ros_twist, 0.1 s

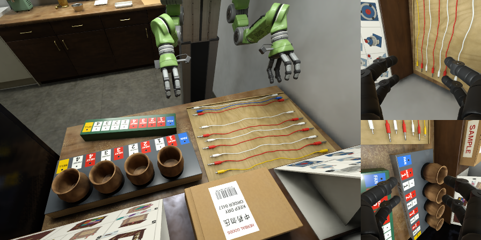R 590 -283 1106, 68 0 -73, 73 0 68, 75, tips 18 -46 147, 18 46 146, -18 45 146, -18 -46 147. L 591 181 1106, 68 0 -73, -73 0 -68, 76, tips 18 46 147, 18 -46 147, -18 -46 147, -18 46 147. Base. Camera 1119 -326 1544, -66 8 -75, 17 98 -4

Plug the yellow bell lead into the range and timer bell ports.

right_twist: {linear: {x: 0.003, y: 0.008, z: 0.000}, angular: {x: -0.02, y: 0.02, z: 0.00}}
right_gripper: {position: 0.075}
right_thumb: {thumb_x: 0.000, thumb_y: 0.000, thumb_z: 0.000}
right_index: {index_x: 0.000, index_y: 0.000, index_z: 0.000}
right_middle: {middle_x: 0.000, middle_y: 0.000, middle_z: 0.000}
right_ring: {ring_x: 0.000, ring_y: 0.000, ring_z: 0.000}
left_twist: {linear: {x: 0.003, y: 0.008, z: -0.003}, angular: {x: -0.02, y: 0.02, z: 0.00}}
left_gripper: {position: 0.076}
left_thumb: {thumb_x: 0.000, thumb_y: 0.000, thumb_z: 0.000}
left_index: {index_x: 0.000, index_y: 0.000, index_z: 0.000}
left_middle: {middle_x: 0.000, middle_y: 0.000, middle_z: 0.000}
left_ring: {ring_x: 0.000, ring_y: 0.000, ring_z: 0.000}
cmd_vel: {linear: {x: 0.138, y: 0.204}, angular: {z: 0.04}}
